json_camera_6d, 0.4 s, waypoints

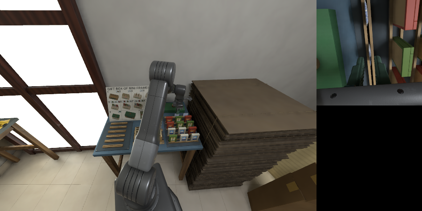R 167 58 931, 0 78 63, 7 63 -77, 18. Base. Camera 1530, 0 -77 -63
{"arm": {"position": [0.167, 0.058, 0.931], "rotation": [0.997, -0.044, 0.059, 0.074, 0.628, -0.775], "gripper": 0.018}, "base": [0.000, 0.000, 0.000]}

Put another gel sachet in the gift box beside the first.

{"arm": {"position": [0.167, 0.067, 0.937], "rotation": [0.997, -0.047, 0.056, 0.074, 0.631, -0.772], "gripper": 0.018}, "base": [0.000, 0.000, 0.000]}
